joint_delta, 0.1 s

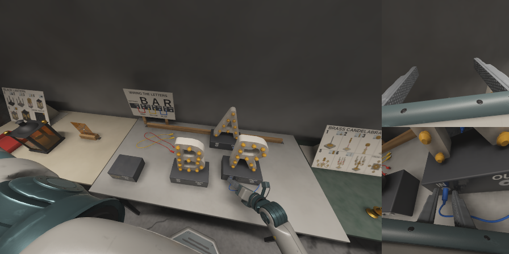R joints -4 27 -31 120 -155 50 40, 489 -78 50, 57 53 -63, 17 -83 -54, 29. L joints 18 84 64 128 -83 83 27, 373 464 833, 97 -22 -8, -22 -97 -6, 128. Torso joints 853. Base. Camera 128 32 781, 66 26 -71, 37 -93 0

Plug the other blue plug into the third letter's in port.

R489506510526493513508507 L490452485494551531430500 B500500500
